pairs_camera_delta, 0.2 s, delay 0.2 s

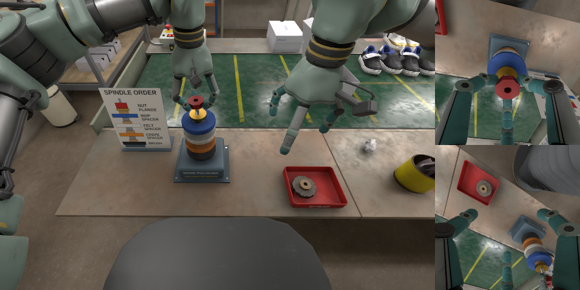R 165 -37 406, 0 64 77, -100 1 -1, 113, tips 0 -65 147, 56 32 147, -56 32 147. L -57 -114 499, 0 64 77, -76 50 -41, 37, tips 0 27 146, 23 -13 146, -23 -13 146. Base. Head 0 50. Camera 1383, 0 -64 -77

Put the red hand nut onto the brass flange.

R: rotation rx=+0.0 ry=+0.0 rz=+0.0 thumb thumb_x=+0 thumb_y=+0 thumb_z=+0 index index_x=+0 index_y=+0 index_z=+0 middle middle_x=+0 middle_y=+0 middle_z=+0 | L: position x=+1 y=+7 z=+8 grip=-15 thumb thumb_x=+0 thumb_y=-14 thumb_z=-6 index index_x=-18 index_y=+10 index_z=-8 middle middle_x=+17 middle_y=+10 middle_z=-8 | base forward=+0 left=+0 turn_left=+0.0 | head pan=+0.0 tilt=-0.1
